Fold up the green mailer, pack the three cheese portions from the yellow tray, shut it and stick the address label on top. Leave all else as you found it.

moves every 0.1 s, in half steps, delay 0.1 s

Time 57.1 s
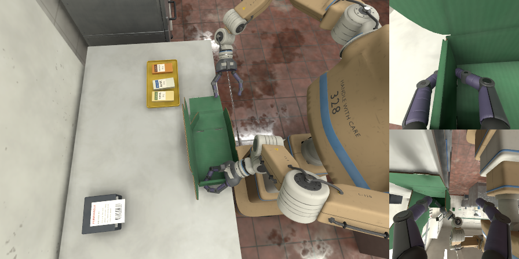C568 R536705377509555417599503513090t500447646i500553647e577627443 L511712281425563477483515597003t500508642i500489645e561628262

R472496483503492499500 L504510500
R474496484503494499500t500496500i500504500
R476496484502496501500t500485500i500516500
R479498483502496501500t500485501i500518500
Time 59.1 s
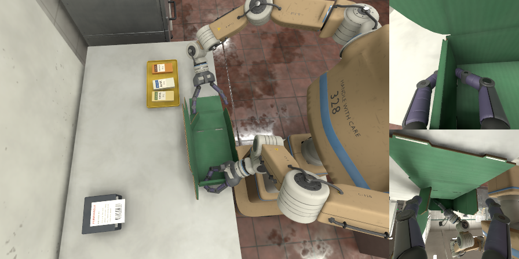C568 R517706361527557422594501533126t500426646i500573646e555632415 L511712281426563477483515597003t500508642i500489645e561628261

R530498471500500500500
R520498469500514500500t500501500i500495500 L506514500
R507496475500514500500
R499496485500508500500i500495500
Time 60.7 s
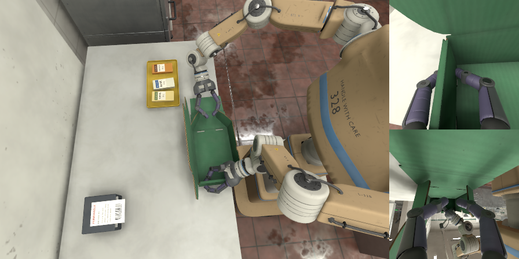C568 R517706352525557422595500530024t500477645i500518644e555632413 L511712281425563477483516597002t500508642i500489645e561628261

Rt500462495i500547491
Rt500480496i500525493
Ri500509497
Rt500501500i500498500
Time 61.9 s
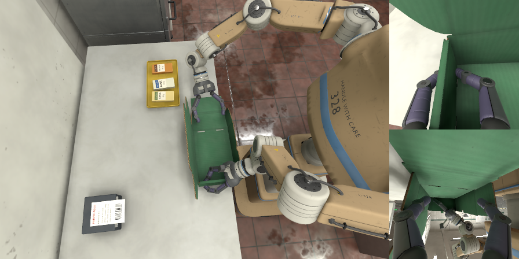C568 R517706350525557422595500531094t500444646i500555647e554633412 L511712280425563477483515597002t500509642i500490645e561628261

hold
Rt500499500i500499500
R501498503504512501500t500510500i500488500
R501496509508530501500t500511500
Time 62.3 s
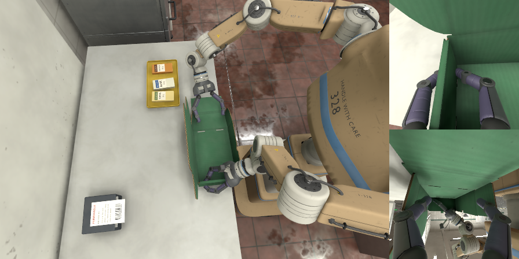C568 R517706351525557422595500531092t500445646i500554647e554633412 L511712280425563477483515597002t500509642i500490645e561628261

R498492523508536501500i500488500
R492492538506526502500t500505500i500488500
R487494546504514501500t500504500i500488500
R482494547t500505500i500495500
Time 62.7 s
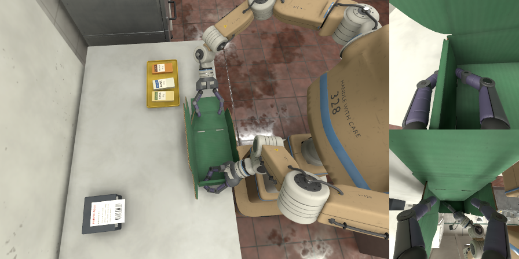C568 R515705355509561421599500511067t500456646i500540647e560631424 L511712280425562477483515597002t500509642i500490645e561628261

R472496534t500508500i500495500
R458498516t500503499i500494499
R450500496t500513497i500477494
R450500479t500503500i500497500
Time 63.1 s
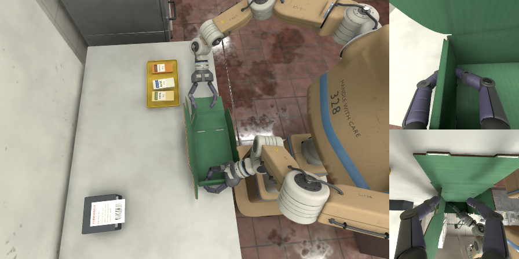C568 R508705363507562422600500508052t500463646i500532647e558631421 L511712280425563477483515597002t500509642i500490645e561628261

R467500464t500515497i500485496
R493500450t500499501i500510502
R521500450i500509502
R544498463
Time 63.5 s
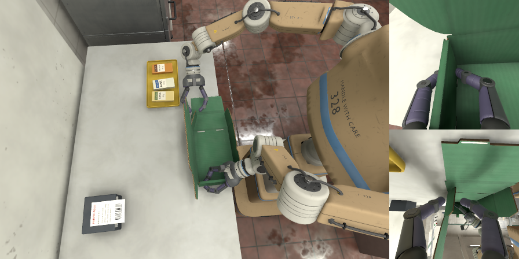C568 R501706356507562422600500509028t500474644i500519644e554634410 L511712280425563477483515597002t500509642i500490645e561628261

R557494473
R564492479
R558490471
R548492458
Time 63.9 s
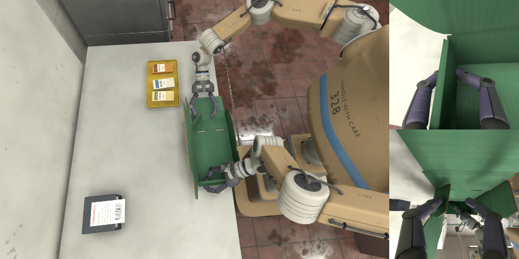C568 R512705350506562422600500508046t500468646i500530647e558632420 L511712280425563477483515597002t500509642i500490645e561628261

R537494443500504500500
R522496436500514500500
R509498431500526500500
R500500432500536500500
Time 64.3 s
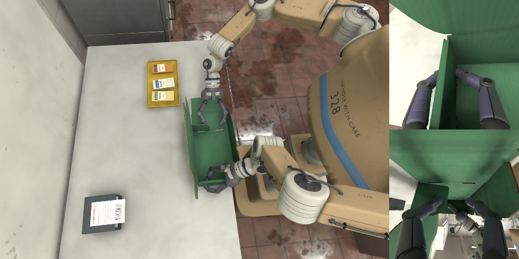C568 R519705340503562422600500504046t500468646i500531647e560633423 L511712280425563477483515597002t500509642i500490645e561628261

R488500436500542500500
R472500444498540499500
R471500457497532501500t500500501e488514474
R482500474499518502500e490502481
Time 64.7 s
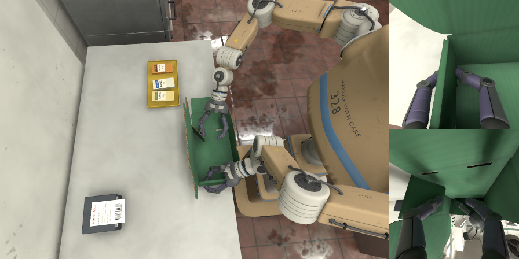C568 R516705327482562424597499476045t500469646i500531647e560638421 L511712280425563477483515597002t500509642i500490645e561628261

R504496500502498501500e500498500
R528494528502478501500e509490521
R539494549500466500500e514484531
R534494558500460500500t500499500e507476522
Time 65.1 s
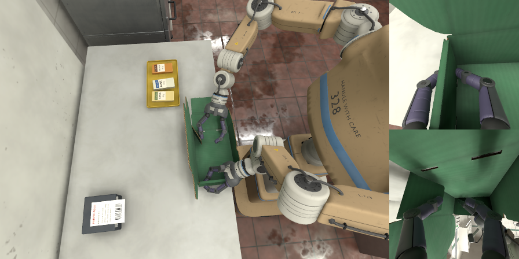C568 R516705326481562424597500476045t500469647i500531647e560637421 L511712280425563477483515597002t500509642i500490645e561628261

R519496563500460500500
R509496567500462500500
R504496553500472500500
R502496524
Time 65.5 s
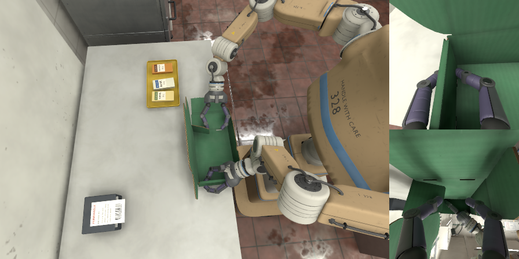C568 R521705340502562421600500503046t500468647i500531647e561633425 L511712280425563477483515597002t500509642i500490645e561628261

hold
R503498499
R503498499
hold
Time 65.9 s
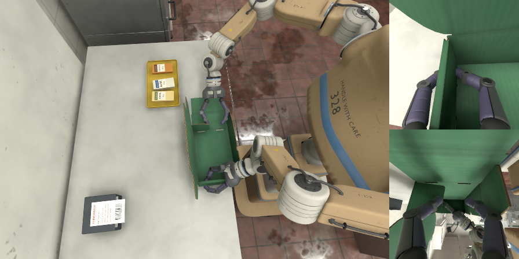C568 R521704343507562422600500508046t500468647i500531647e561632424 L511712280425563477483515597002t500509642i500490645e561628261

hold
R504496536498498516500
R506496575496498533500
R509496589497500535500 L506514502502500501500
R514496580497500531500
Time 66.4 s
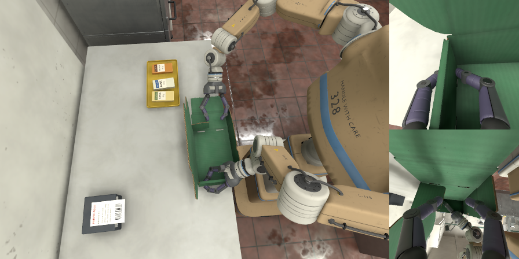C568 R521704351500561421599511509046t500468647i500531647e565631431 L511712280425563477483515597002t500509642i500490645e561628261

R531496559498500527500
R547496539498500527500
R558496518498500527500
R557496496497500525500
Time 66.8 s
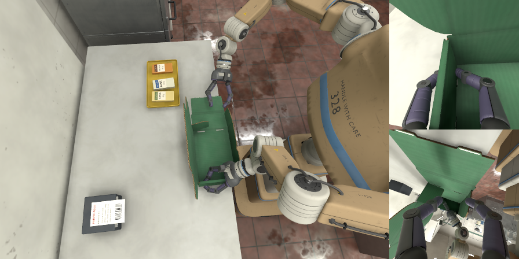C568 R527704364487559420594533508046t500468647i500531647e579630444 L511712281425563478483515597002t500509642i500490645e561628261

R540496473497500518500
R520498458498500512500
R494498455
R474498462e462506475
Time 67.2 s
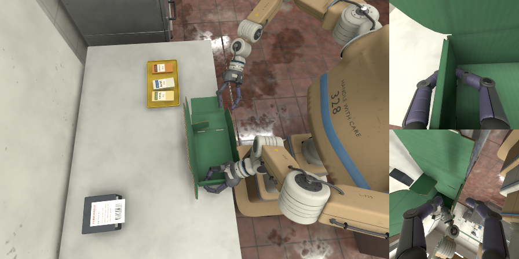C568 R535704361478555419588546508046t500468647i500531647e585632448 L511712281425563477483515597002t500509642i500490645e561628261

R460494470e462500475
R455492477e463500473
R453492478
R454492474
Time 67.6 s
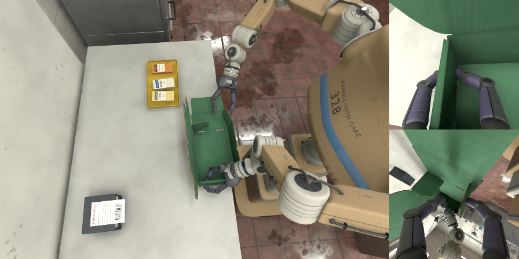C568 R527703354479554419588546508046t500468647i500531647e577632443 L511712281425563477483515597002t500509642i500490645e561628261

R460494459
R471494446
R487496437501494496500
R499500435502488490500i500497499
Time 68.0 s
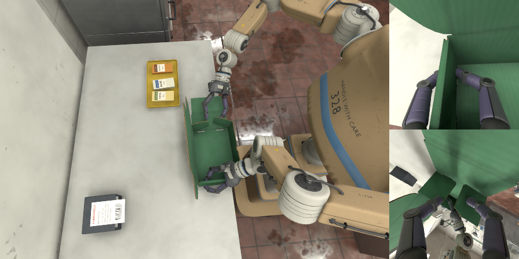C568 R519702346479554419588546508048t500468647i500533647e570634435 L511712281425563477483515597002t500509642i500490645e561628261

R506502434503480480500t500500499
R512506434506474472500
R524506443509472469500i500499500
R535506453509474469500
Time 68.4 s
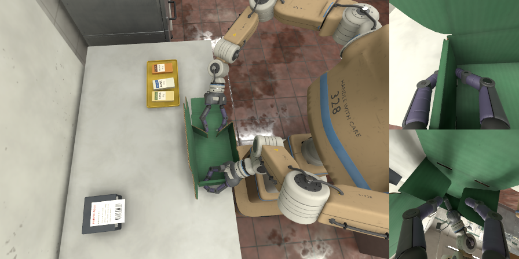C568 R520703333498558418592534521044t500469646i500530646e560634423 L511712281425563477483515597002t500509642i500490645e561628261

R531504469508484479500
R515502482504492491500i500501501
R490496505499504504500i500502501
R471494519498514512500t500500501i500503501
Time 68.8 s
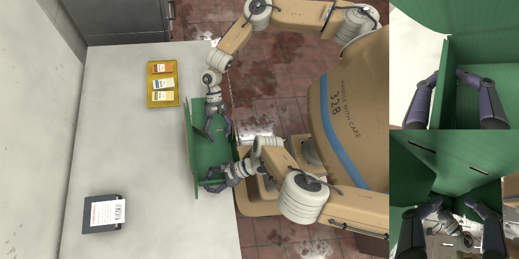C568 R525705326517560422592518535043t500469646i500529646e554633412 L511712281425563478483515597002t500509642i500490645e561628261

R466492534497522514500
R472492539496522511500
R480494548497522507500t500498500i500502500 L506514500
R483498556500522504500t500493501
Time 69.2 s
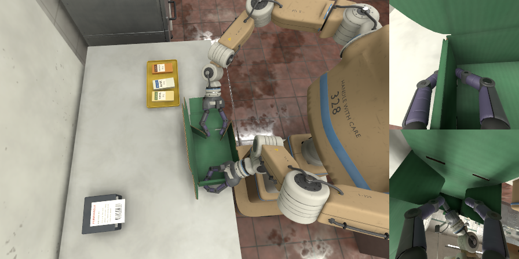C568 R519703332504559419594527524039t500475645i500530647e558633419 L511712281425562477482515597003t500508642i500490645e561628262

R485498556502520501500t500488502e527492542
R485498550501518498500t500486502i500502500e523492535
R491498529501512498500t500484503i500501500e511496517 L509514499
Rt500484503i500499500
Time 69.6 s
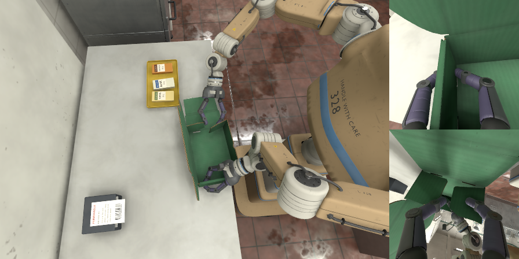C568 R517703343492559420596527511039t500476644i500532647e563632428 L511712281427562473479517596003t500508642i500489645e562629263

R497498497t500486502i500499500
Rt500488501
Rt500489501
hold
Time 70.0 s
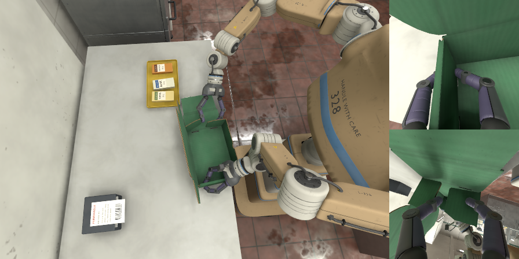C568 R516703345490559420596527508046t500468646i500531647e564632429 L511712280427562473479517596003t500508642i500489645e561629263

hold
Rt500496500i500498499
Rt500504499i500492498
Rt500509498i500487497
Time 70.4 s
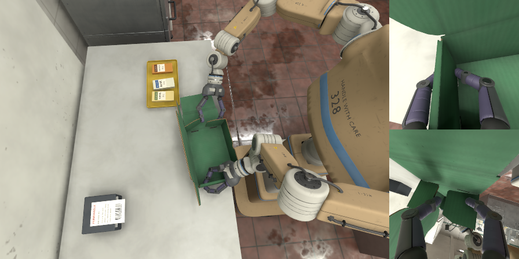C568 R516703345490559420596527508048t500466646i500531647e564632429 L511712280426562474480516597003t500508642i500489645e561629263

Rt500510498i500486497
Rt500498501i500506501
R503498499t500493502
hold
